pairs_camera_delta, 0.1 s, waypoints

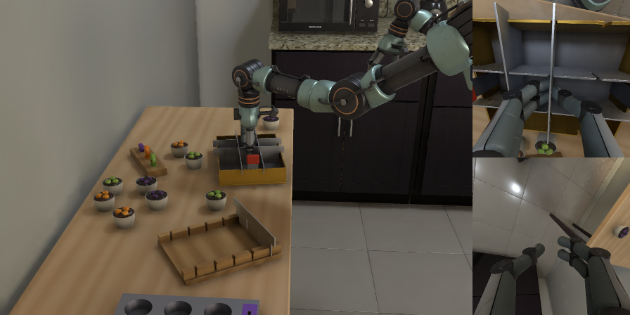R 472 -269 1952, -27 85 46, -89 -4 -45, 19, tips 0 -19 146, 12 18 147, -12 17 147. L 36 -21 1696, 1 86 51, 6 51 -86, 0, tips 0 6 144, 12 -7 146, -12 -7 146. Base. Camera 756, -2 -90 -43

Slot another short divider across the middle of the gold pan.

R: position x=+0 y=+0 z=-1 rotation rx=-0.1 ry=+0.0 rz=-0.2 grip=+1 thumb thumb_x=+0 thumb_y=+0 thumb_z=+0 index index_x=+0 index_y=-1 index_z=+0 middle middle_x=+0 middle_y=+0 middle_z=+0 | L: position x=+0 y=+0 z=+0 rotation rx=+0.0 ry=-0.1 rz=+0.2 grip=+1 thumb thumb_x=+0 thumb_y=+1 thumb_z=+0 | base forward=+0 left=+1 turn_left=+0.0
